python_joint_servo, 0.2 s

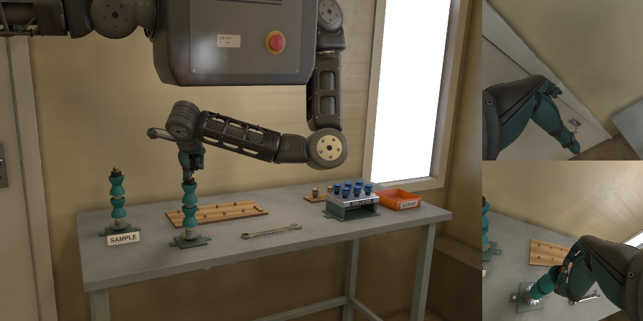R joints -19 1 -70 114 -62 -104 82, 200 44 190, 7 -4 -100, 87 -49 8, 6, tips 18 32 105, 18 62 108, 6 44 63, -10 43 56. L joints 20 84 13 115 83 -88 24, 456 445 599, 0 0 -100, -100 0 0, 96, tips 15 12 123, 21 -106 124, 4 -106 125, -13 -107 122. Torso joints 564. Base. Camera -863 361 509, 89 -40 -23, -41 -91 1
right.servo_j([-0.332, 0.016, -1.223, 1.997, -1.074, -1.822, 1.424])
right.gripper.move(0.006)
right.move_thumb(0.018, 0.032, 0.105)
right.move_index(0.018, 0.062, 0.108)
right.move_middle(0.006, 0.044, 0.063)
right.move_ring(-0.010, 0.043, 0.056)
left.servo_j([0.342, 1.469, 0.229, 2.008, 1.450, -1.544, 0.413])
left.gripper.move(0.096)
left.move_thumb(0.015, 0.012, 0.123)
left.move_index(0.021, -0.106, 0.124)
left.move_middle(0.004, -0.106, 0.125)
left.move_ring(-0.013, -0.107, 0.122)
torso.move(0.564)
base.move(0.000, 0.000, 0.000)

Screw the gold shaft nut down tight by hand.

right.servo_j([-0.258, 0.230, -1.269, 2.164, -0.873, -1.578, 1.121])
right.gripper.move(0.012)
right.move_thumb(0.018, 0.028, 0.106)
right.move_index(0.018, 0.065, 0.108)
left.servo_j([0.341, 1.468, 0.230, 2.009, 1.449, -1.544, 0.412])
